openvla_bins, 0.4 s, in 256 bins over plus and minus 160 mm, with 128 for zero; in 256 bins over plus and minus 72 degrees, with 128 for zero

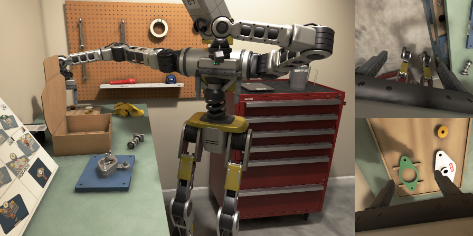R -570 -78 1429, 0 95 31, 98 -6 20, 85. L 123 -64 866, -1 95 31, -93 -13 35, 110. Base. Camera 472, 1 -95 -31

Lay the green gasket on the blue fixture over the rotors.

118 161 125 128 130 129 197 128 128 128 128 128 128 255 128 128 128
